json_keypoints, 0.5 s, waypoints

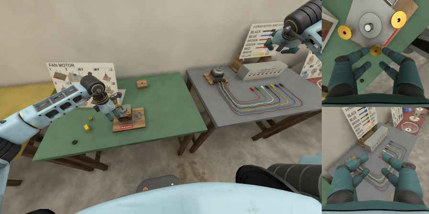R 523 -609 1239, 47 -67 -57, -82 -58 0, 28, tips 18 -22 131, 19 22 131, -19 22 131, -19 -23 131. L 491 192 940, 0 0 -100, -84 -55 0, 27, tips 19 22 131, 19 -21 131, -19 -17 129, -19 17 129. Base. Camera 127 -14 1444, 60 -10 -79, -17 -99 0
{"right": {"points": [466.2, -529.0, 1307.8, 542.6, -595.5, 1239.1, 503.2, -623.3, 1239.1], "thumb": [18.4, -22.1, 130.8], "index": [18.6, 22.3, 131.2], "middle": [-18.6, 22.2, 130.6], "ring": [-18.6, -22.6, 130.8]}, "left": {"points": [490.4, 192.4, 1060.0, 471.1, 179.6, 940.0, 510.3, 205.3, 940.1], "thumb": [18.8, 21.7, 130.5], "index": [18.6, -21.4, 130.6], "middle": [-18.6, -17.0, 129.0], "ring": [-18.6, 17.0, 129.4]}, "base": [0.0, 0.0, 0.000]}

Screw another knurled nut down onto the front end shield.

{"right": {"points": [466.2, -528.8, 1307.9, 542.5, -595.4, 1239.2, 503.3, -623.0, 1239.2], "thumb": [18.3, -22.3, 130.9], "index": [18.6, 22.2, 131.3], "middle": [-18.6, 22.5, 130.7], "ring": [-18.6, -21.8, 130.7]}, "left": {"points": [482.3, 177.4, 1059.8, 481.4, 154.0, 939.8, 483.0, 200.4, 939.7], "thumb": [18.8, 19.8, 131.1], "index": [18.6, -20.0, 130.6], "middle": [-18.6, -20.2, 130.4], "ring": [-18.6, 20.2, 130.7]}, "base": [-0.1, 0.3, 0.000]}
